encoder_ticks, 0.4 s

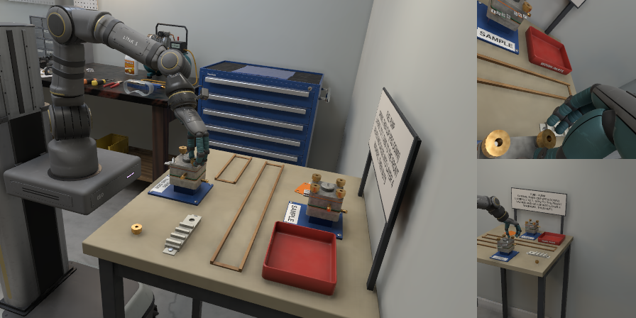R joints 42 2 36 106 -31 45 51, 492 -103 108, 0 0 -100, 75 -66 0, 28, tips 12 19 104, 18 60 105, 3 60 105. Torso joints 424. Base. Camera 760 -772 420, -22 89 -39, 96 28 9
2527,2067,2454,3254,1698,2562,2633,28,12,19,104,18,60,105,3,60,105,424,0,0,2048

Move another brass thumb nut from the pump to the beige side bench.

2526,2068,2453,3258,1698,2559,2638,17,12,25,105,18,54,105,3,55,105,424,0,0,2048
